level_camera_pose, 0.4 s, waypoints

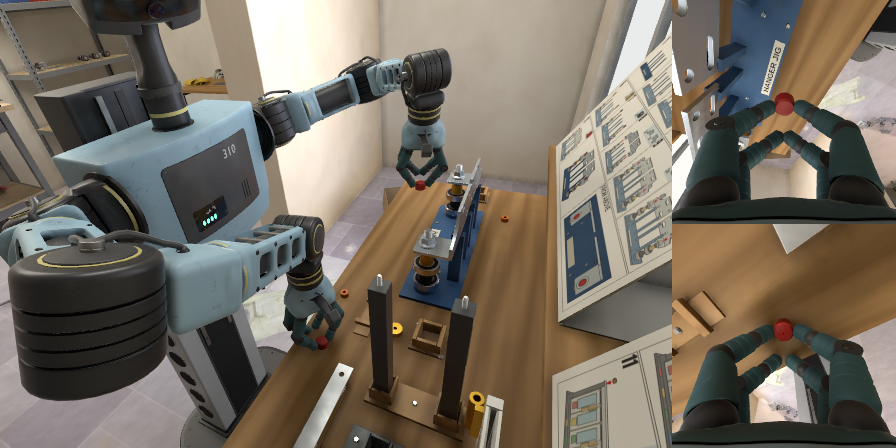R -88 526 438, 0 100 0, -83 0 -55, 17, tips 18 -17 130, 19 16 131, -19 9 129, -19 -10 128. L 149 348 692, 2 99 17, -99 0 12, 16, tips 19 17 131, 19 -16 130, -19 -7 127, -19 6 128. Base. Camera 543, -5 55 83, 100 10 0
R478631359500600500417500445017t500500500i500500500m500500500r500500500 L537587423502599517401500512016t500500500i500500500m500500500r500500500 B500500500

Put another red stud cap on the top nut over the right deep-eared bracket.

R480621359500600500422500437002t500508498i500488496m500495498r500505498 L537587423502599517401500512002t500492497i500512495m500502499r500498499
